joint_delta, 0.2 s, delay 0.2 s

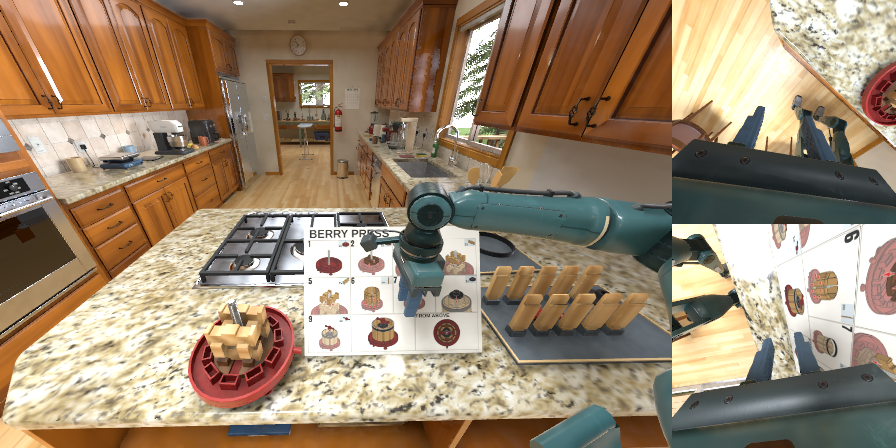R joints 106 66 -100 123 98 -90 -17, 371 -260 178, 0 0 -100, 96 -26 0, 29. L joints 109 80 -86 105 -81 111 -145, 378 425 270, -1 1 -100, 15 -99 -2, 52. Torso joints 486. Base. Camera 116 -28 526, 83 -28 -48, -31 -95 0

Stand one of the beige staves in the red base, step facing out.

R500502500500500500498500 L501499501502500500503500 B510519479
